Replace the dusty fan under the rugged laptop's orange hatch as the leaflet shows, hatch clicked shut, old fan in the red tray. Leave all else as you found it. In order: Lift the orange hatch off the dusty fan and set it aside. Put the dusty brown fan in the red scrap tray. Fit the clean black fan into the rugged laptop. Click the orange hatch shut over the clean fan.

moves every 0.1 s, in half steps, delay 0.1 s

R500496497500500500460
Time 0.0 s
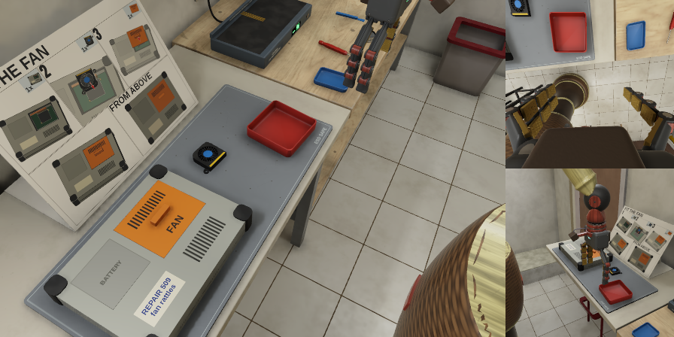C551 R560622416500600501554499584132e586476349

R495498494500508500460
R488498489500520500460
R474500479500530500500
R458502472500532500500
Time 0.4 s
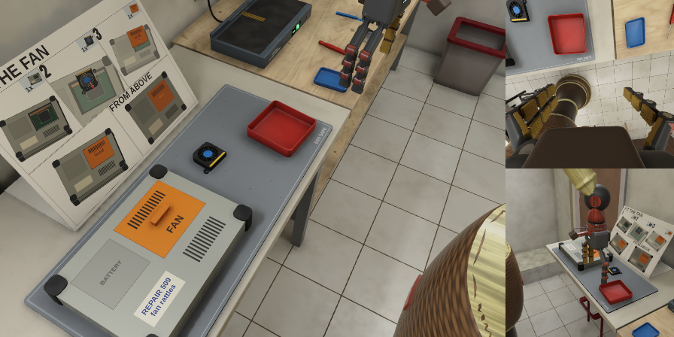C551 R558622415500600501561500579132e585476349

R439506461500532500500
R423508452500532500460
R412508444500534500460
R407508441500532500460
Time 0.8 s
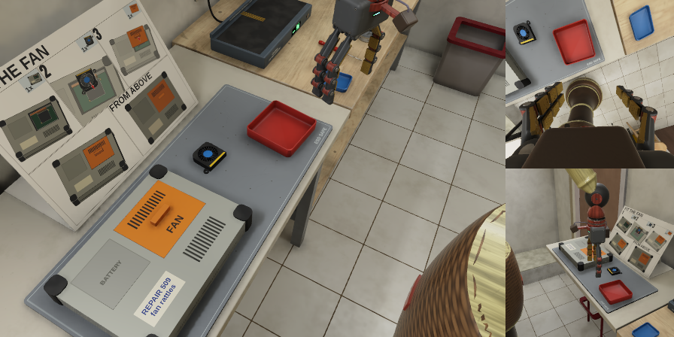C551 R545624407501600501578499563105e580477346

R406508440500532503460
R404510441500532503460
R404510441499534502460
R403510440499532502461
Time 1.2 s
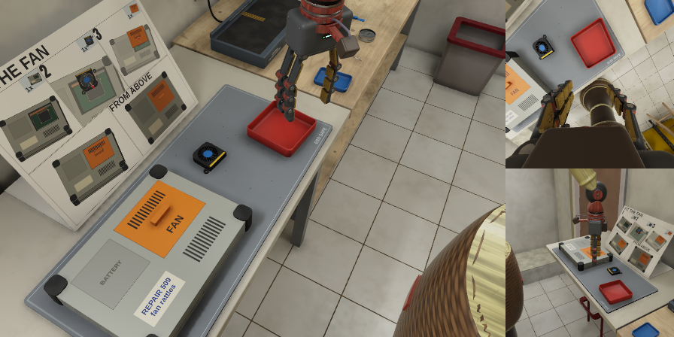C551 R525627396501600501590499543068e570478342

R403510440499532502500
R402510442500532503500
R404510441499534502500
R403508443499534502500
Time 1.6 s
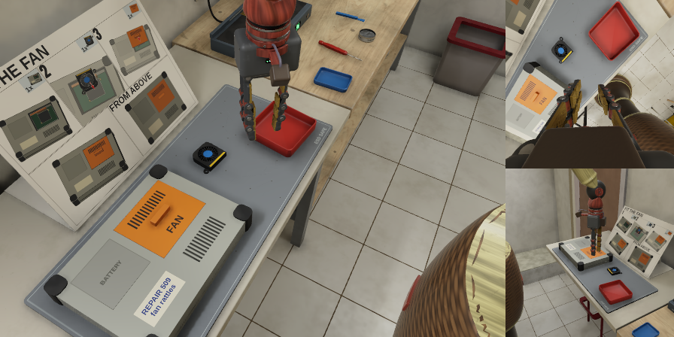C551 R505630384501600501598499521033e559481338

R404510441499532502500
R403512443500532503500
R405518444500532503500
R405522444499534502500
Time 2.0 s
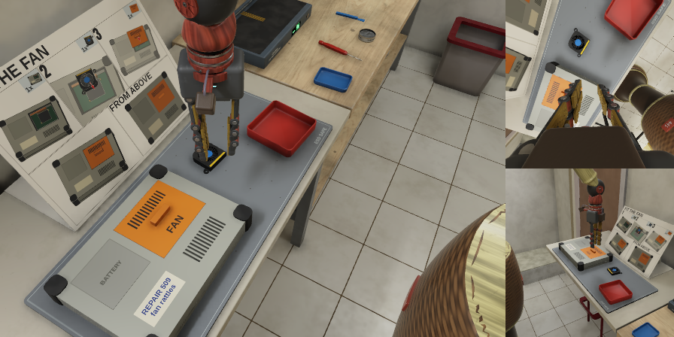C551 R486632372501600501600499498034e548486334

R412528447499534502500
R422534454499532502500
R440536464500532503500
R457536474500532503500
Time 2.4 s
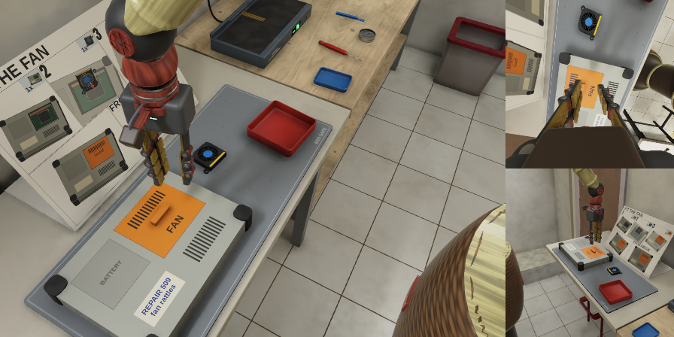C551 R468639362501600500597499476034e536494330

R474534484500534503500
R487530491499534502500
R495522497499526502500
R498512499
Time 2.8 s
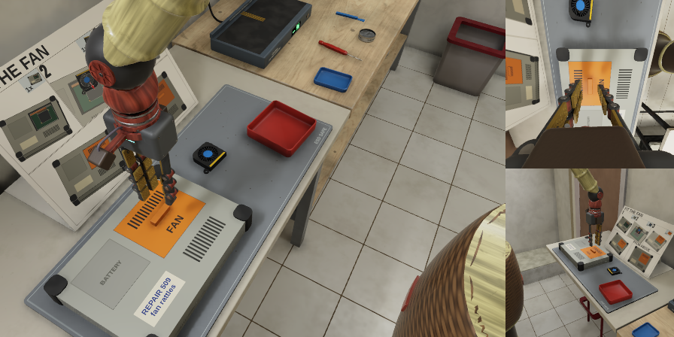C551 R462646358501600500589499454034e529500330

R503506500500504500500
R503502500
hold
hold
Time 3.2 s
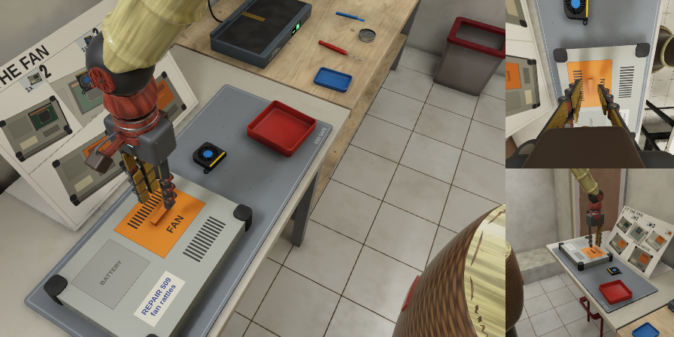C551 R462648358501600500587499451034e528502330

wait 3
R504494501
R506492502
hold
hold
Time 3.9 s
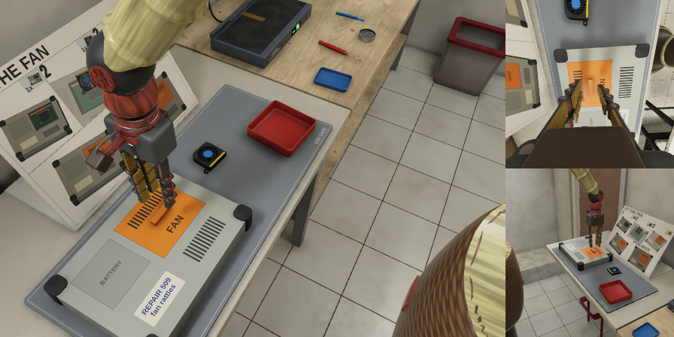C551 R462647358501600500587499451034e528502330

hold
hold
R502504494500500503490
R501512491
R502522487500498503500
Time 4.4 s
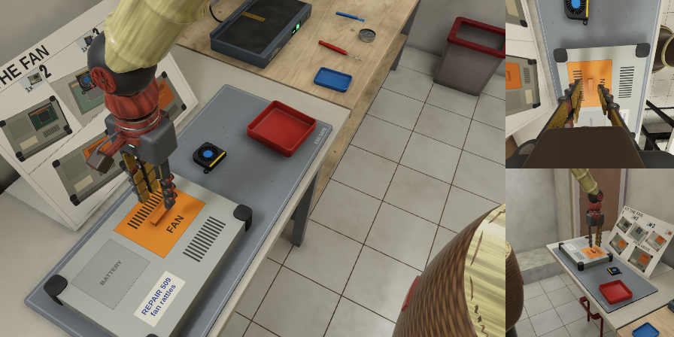C551 R462648358500600500587500451034e528501330

R500530490500498503500
R500532493500498503500
R501526498500498503485
R503516500
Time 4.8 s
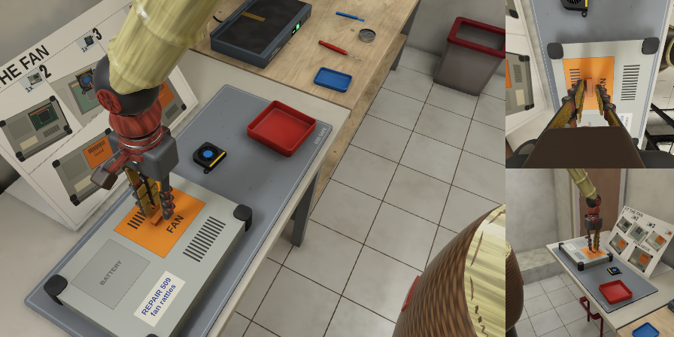C551 R462655356499600501588501452020e526505330

R504510501
hold
hold
R503496500500500500484
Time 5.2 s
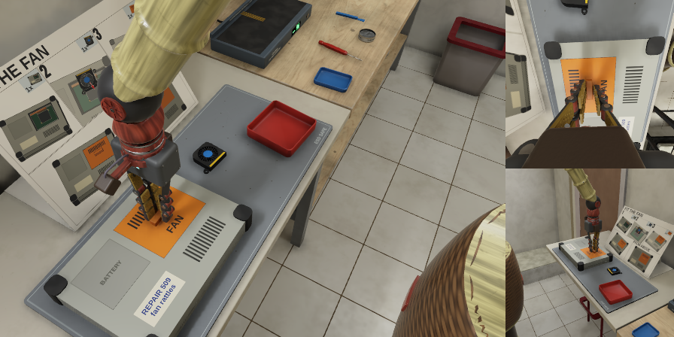C551 R462657356498600501588502452016e525507330

hold
hold
hold
hold
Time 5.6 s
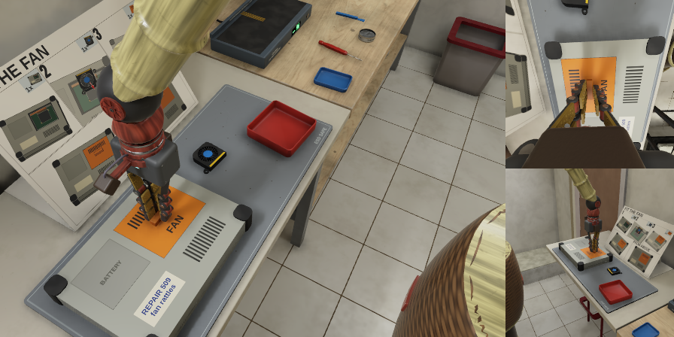C551 R462657356498600501588502452012e525506330

hold
hold
hold
hold
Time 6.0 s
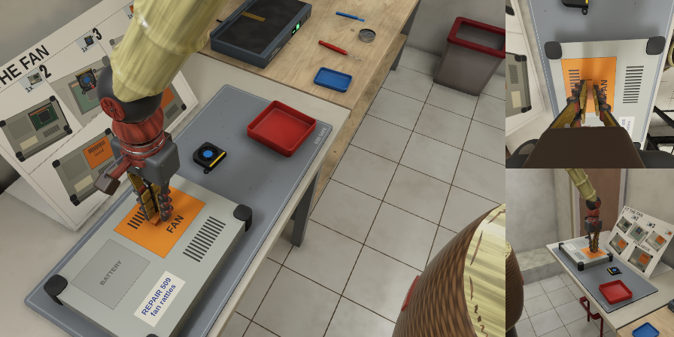C551 R462657356498600501588502452012e525506330

hold
R503480500
R503466500
R503458500
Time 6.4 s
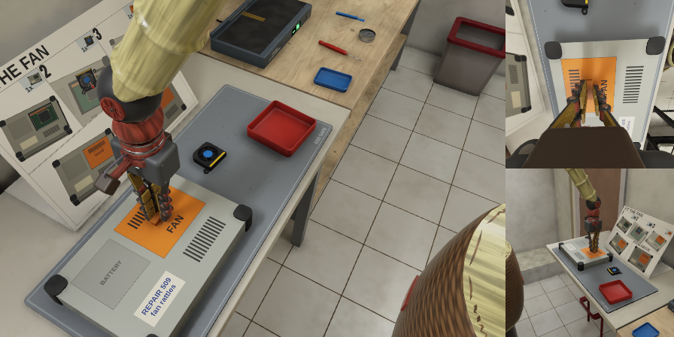C551 R462657356499600501588501452012e525506330

R504466498
R504488501
hold
hold
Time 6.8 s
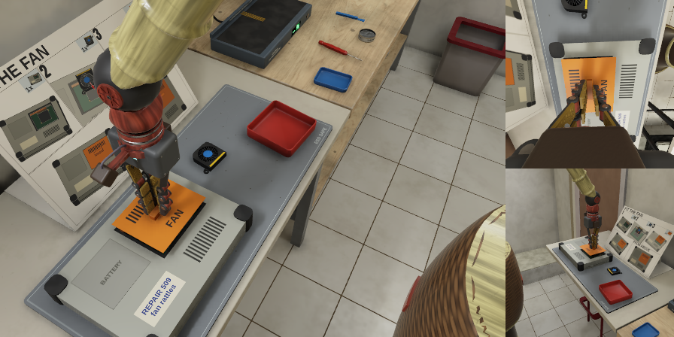C551 R462651356498600501588502452012e527503329

hold
hold
R501494491
R497496480
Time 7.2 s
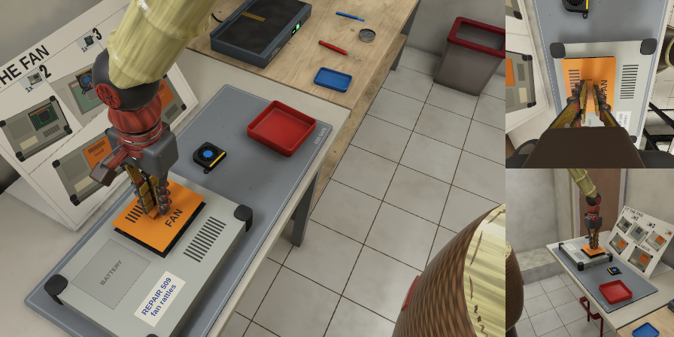C551 R462652356498600501588502452012e527503329

R491496464
R487496449
R482496433
R478496418
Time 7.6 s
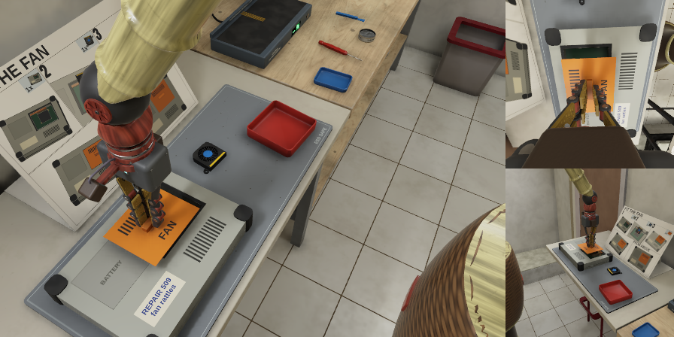C551 R460652348499600501588502452012e526503325

R476498414
R476500416
R480504429
R485508442
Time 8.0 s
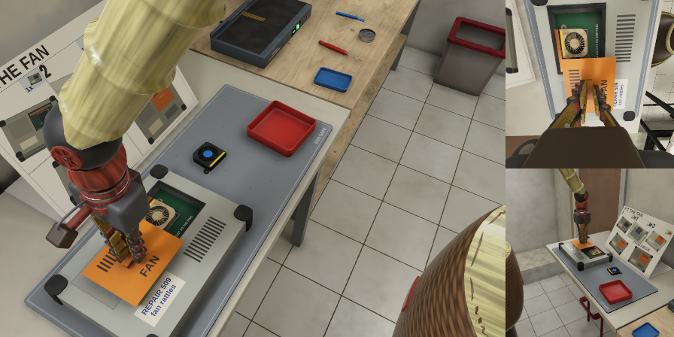C551 R454652331499600501588502452012e523503316

R491512461
R496514475
R498512489
R501510496500502500512
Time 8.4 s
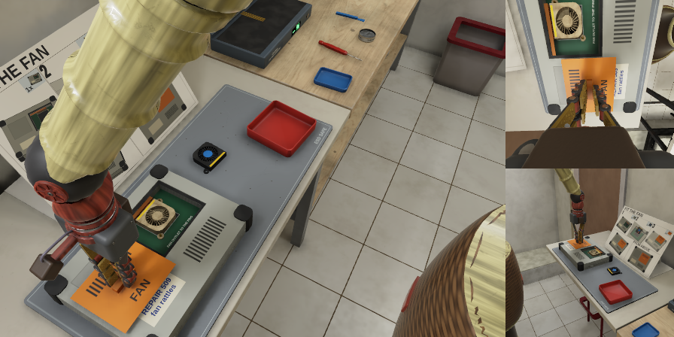C551 R452655323499600501588501452012e520505311

hold
hold
hold
hold
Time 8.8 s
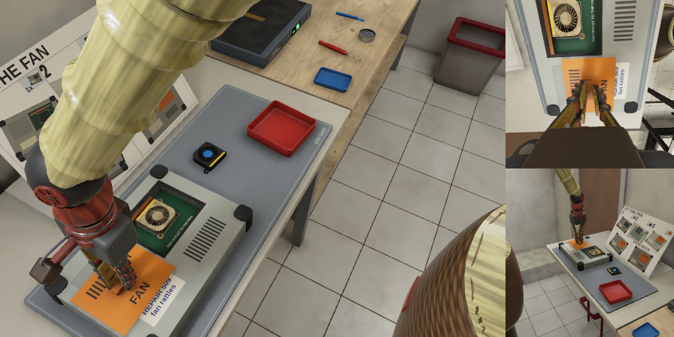C551 R452656323499600501588501452014e520507311

hold
hold
hold
hold
hold
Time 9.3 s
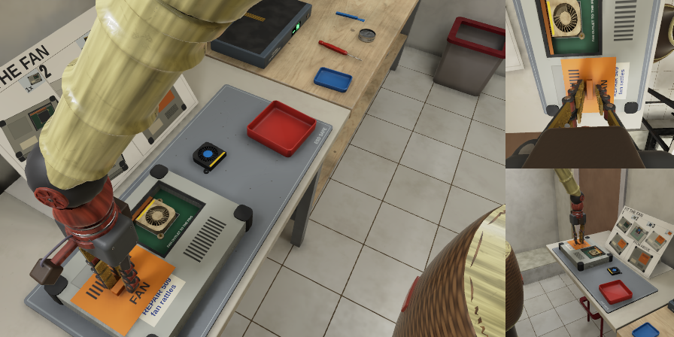C551 R452657323499600501588501452024e520507311

R503486500
R503476502500498500540
R504468508500492500540
R507472517500482500540
R510476537500458500540
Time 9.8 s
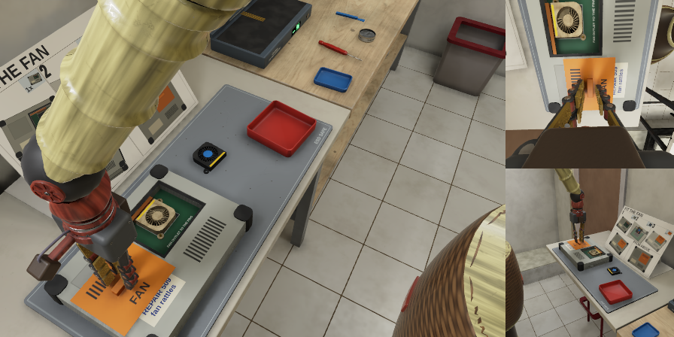C551 R452653323499600501589501454024e521505311

R516482560500432500540
R521488584500414500540
R523494598500404500500
R523498598500398500500
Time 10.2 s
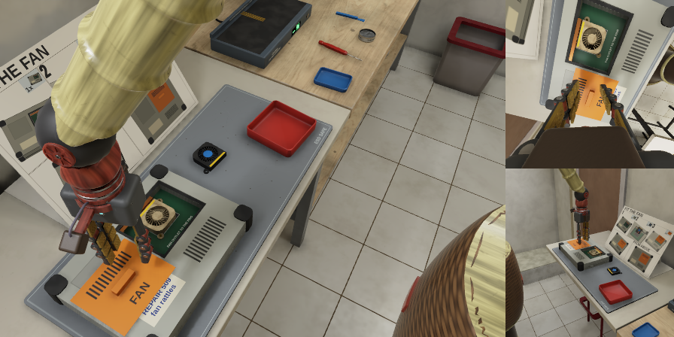C551 R454650334498600501600502493049e524502317

R520500588501398498500
R517500569503398500500
R513502554503404500500
R512506535502422501500
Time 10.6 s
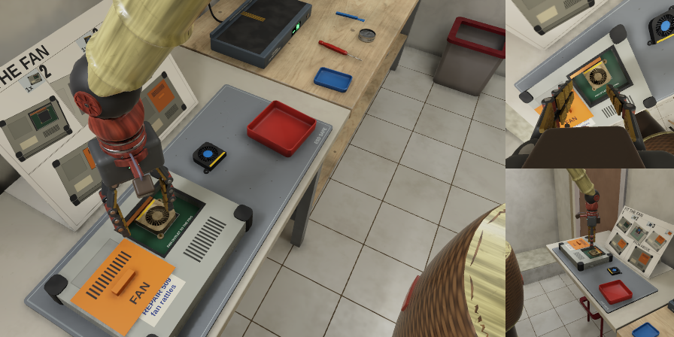C551 R458650352499600500581501559072e526504327

R510508524500444500500
R506508512500468500500
R504508505
R502504501
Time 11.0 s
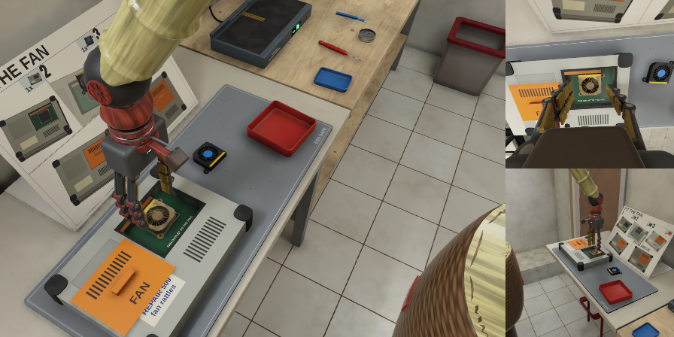C551 R459652357499600500549501587072e526506330

hold
R502496501502500501500
hold
hold
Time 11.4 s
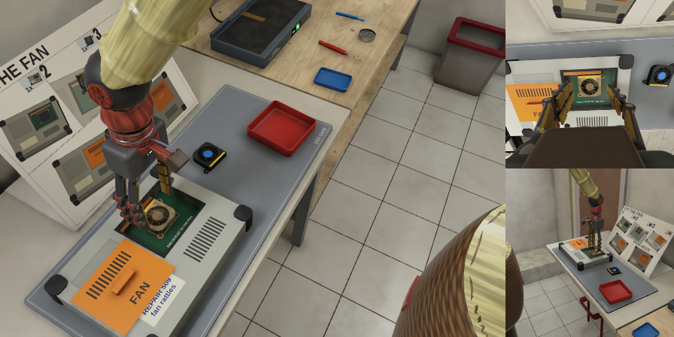C551 R459654358499600501548500588072e525506330

hold
R503508500500500500496
R504518498
R506528499
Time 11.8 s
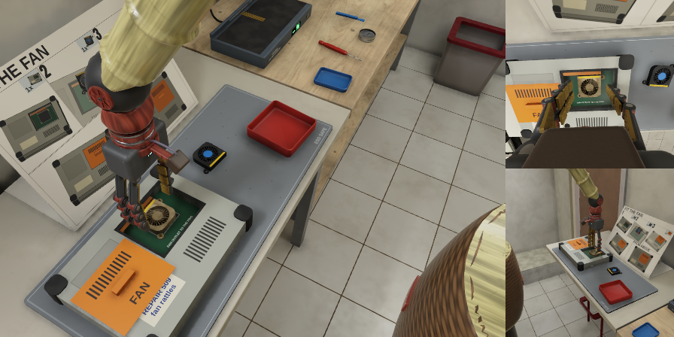C551 R459655358499600501548500588072e525507330

R503528500
R504524501500500500493
R503514500
R503504500
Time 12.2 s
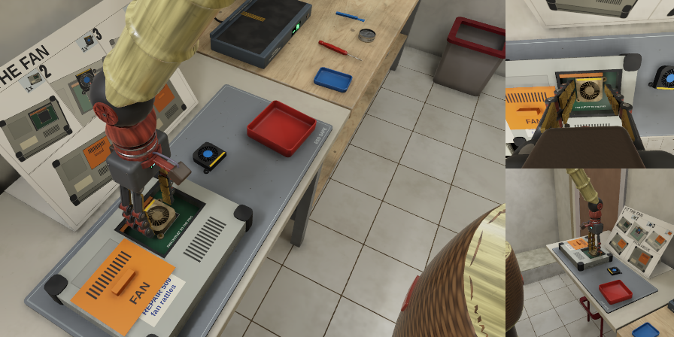C551 R459661358499600501548500588061e523511331

hold
hold
R502496501500500500491
hold
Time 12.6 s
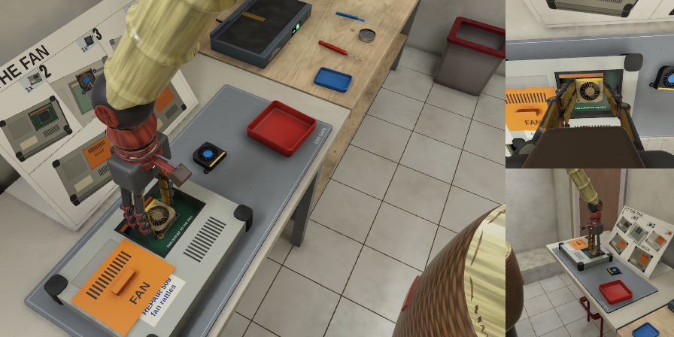C551 R459661357499600501548500588059e522511331

hold
hold
hold
R504498501500500500494
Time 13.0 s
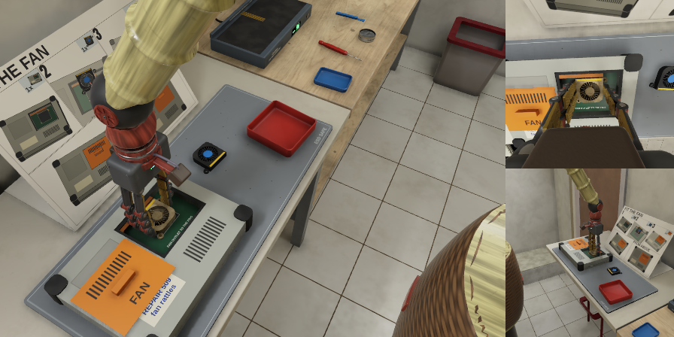C551 R459661357499600501548500588055e522511331

hold
hold
R503488500
R504478501
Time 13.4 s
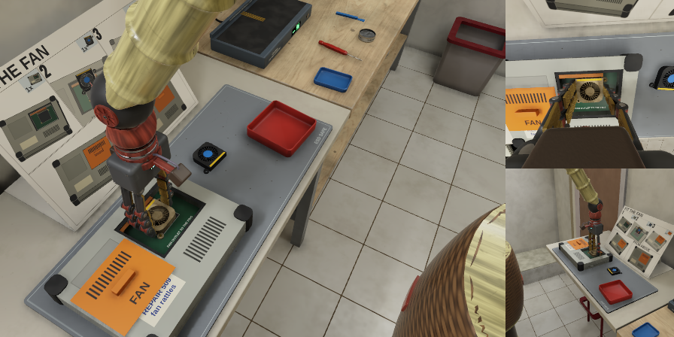C551 R459661357499600501548500588055e522511331

R503464502
R510458507499502502500
R520458520499510502500
R536468536500520500500
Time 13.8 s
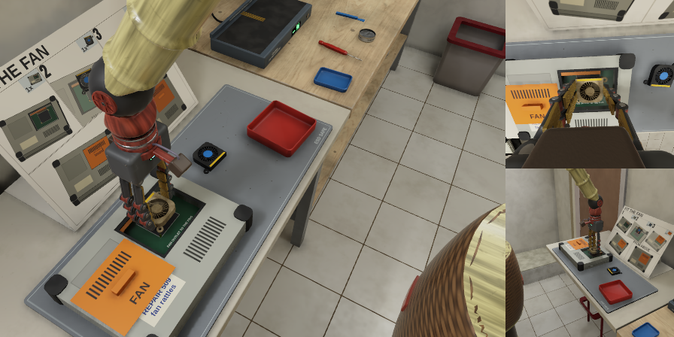C551 R460655358499600501549500587055e525507331

R552478555500532500500
R565486567498540499500
R576488576500550500500
R580494580501558498500
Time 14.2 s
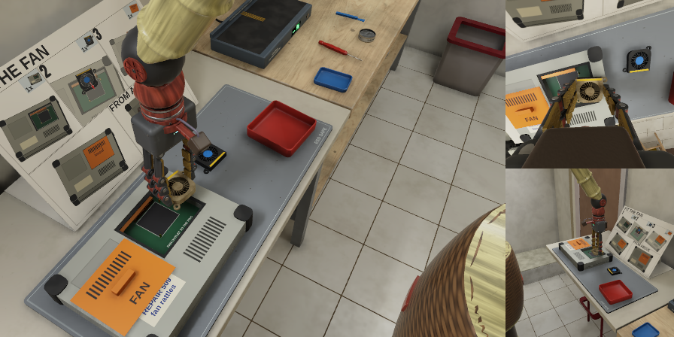C551 R470651369499600500568501573055e531503336

R580494580501560498500
R579498579498560499500
R578496580500562500500
R578496583500562500500
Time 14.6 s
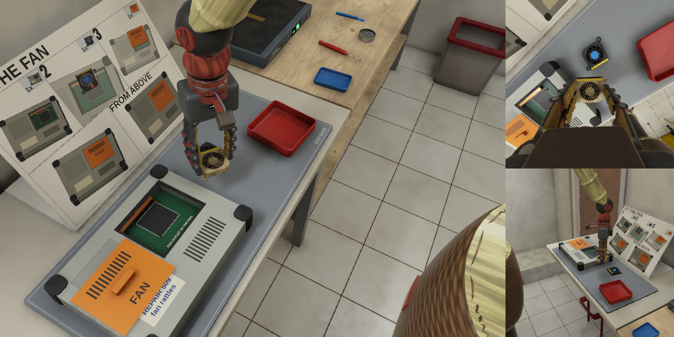C551 R486651386499600500592501539055e539501345

R579496582501562498500
R580498580501560498500
R580498580501560498500
R579498579500560500500
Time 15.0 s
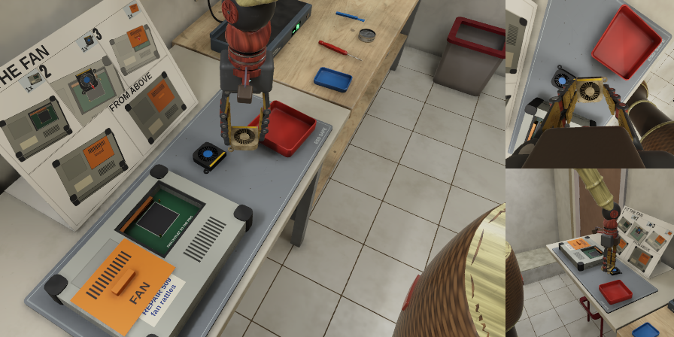C551 R502651402499600500600501497055e548500354

R572500574500560500500
R564504565501556498500
R550508553501548498500
R538512540501538498500
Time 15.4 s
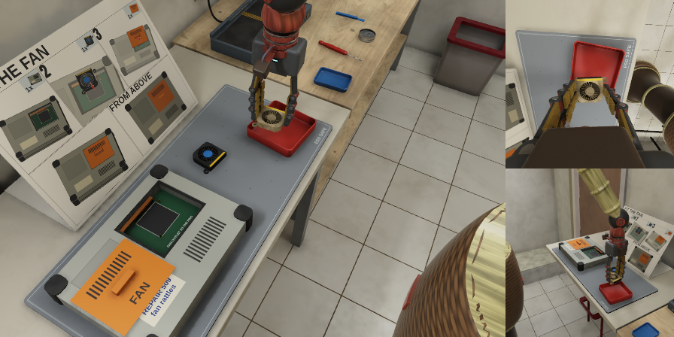C551 R516652417499600500591501458055e556501363

R525516523501526498500
R512518511501516498500
R505516503
R501512498
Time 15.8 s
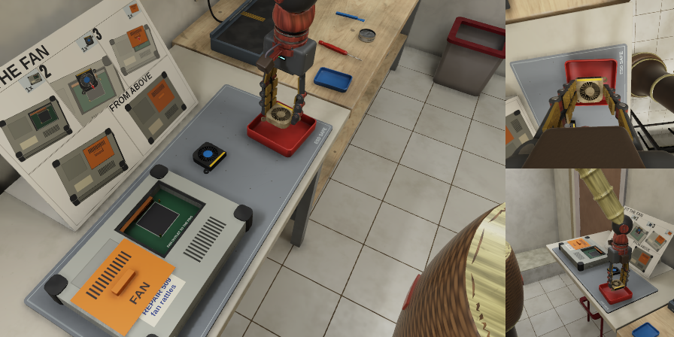C551 R520656422499600500582500443055e558505367

R502502497502500501500
R501498496
hold
hold
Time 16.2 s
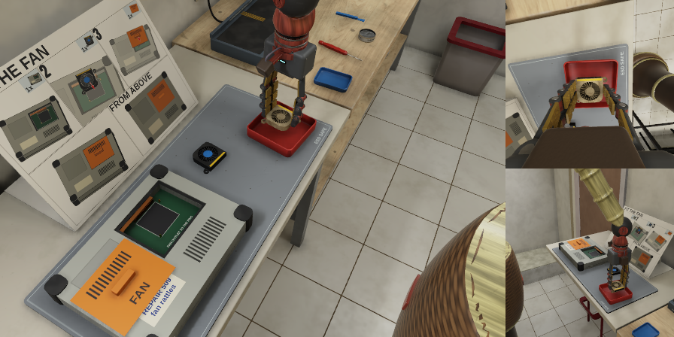C551 R520657422499600500582501442055e558506368

hold
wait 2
R499496494
hold
hold
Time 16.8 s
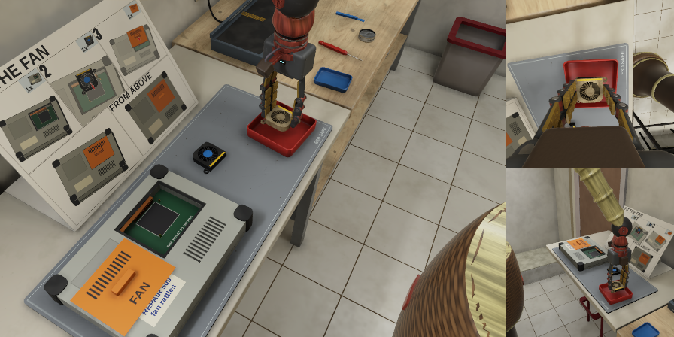C551 R520658422499600500582501443055e558506368

R500496497
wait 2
R505502496
R508508496499500502500
R508518496
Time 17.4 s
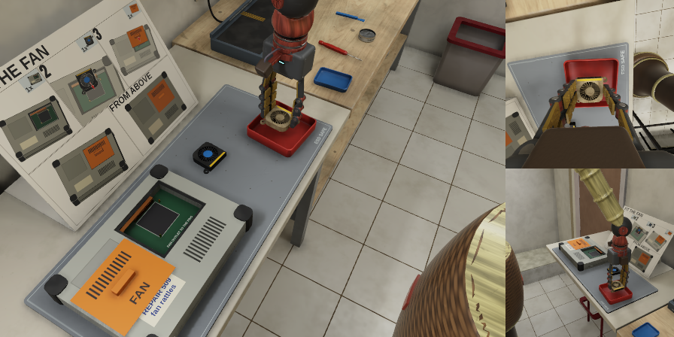C551 R520658422499600500582501443055e558506368

R504524498
R502528497
R501524496
R500514497
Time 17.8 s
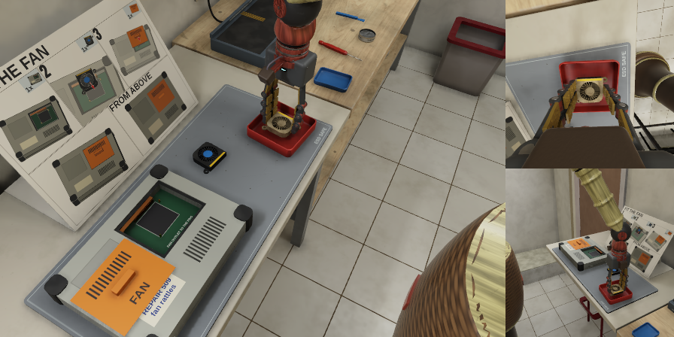C551 R521663422499600499582501443055e557510370

R500506497500500500511
hold
hold
hold
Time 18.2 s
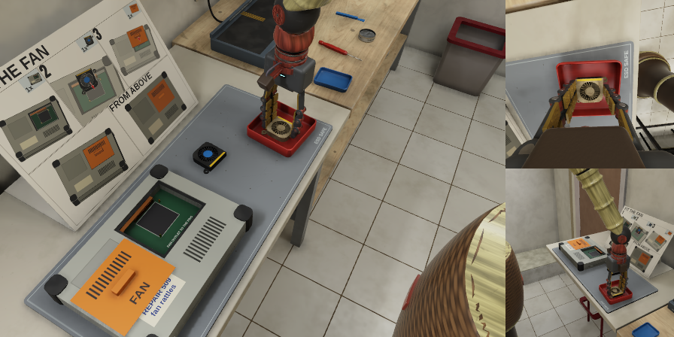C551 R521666422499600499582501443055e556511371

hold
hold
hold
hold
R501486498
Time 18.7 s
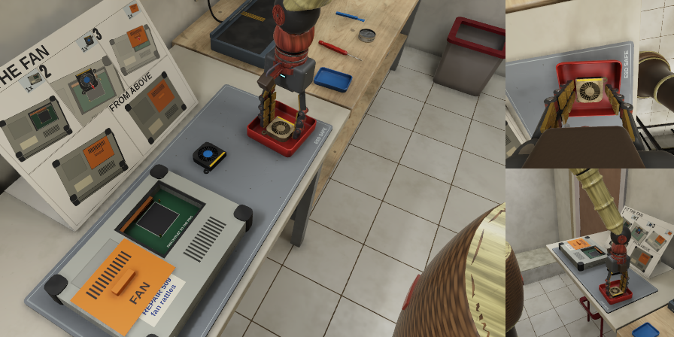C551 R521666422499600499582501443066e556511371

R501474498
R500462497
R495458494500506500500
R479460485500520500500
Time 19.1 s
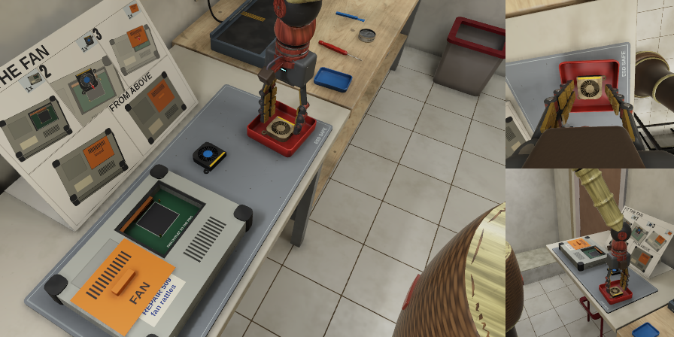C551 R521661422498600499582501442066e557509370

R459468475500538500508
R434478462501560498500
R415484454500576497500
R404492446498586499500
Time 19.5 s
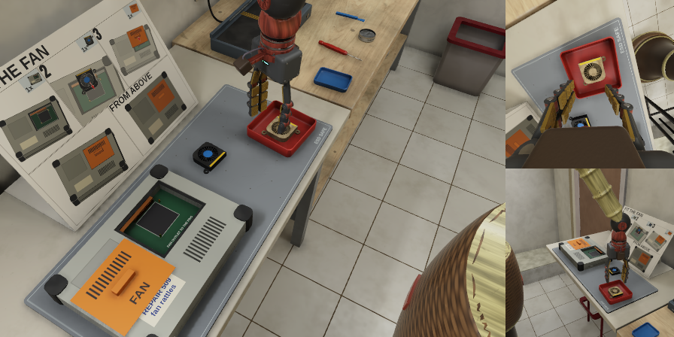C551 R511656416499600500560501420067e554505365

R401494446500590500500
R408496446500590500500
R418498453500588500500
R435500463499588502500
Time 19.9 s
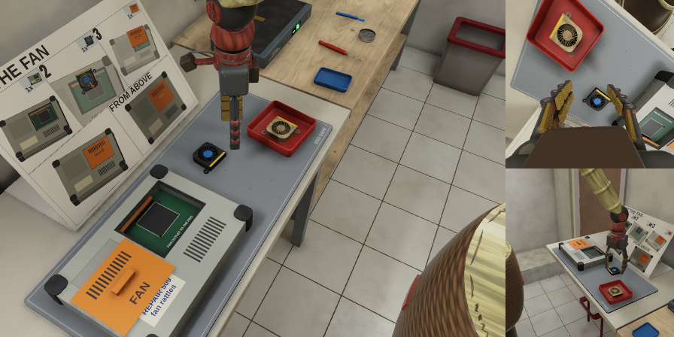C551 R492655406500600500503500400074e544507358

R449500471499584502500
R468502479499566502500
R478504486502546501500
R490508493502526501500
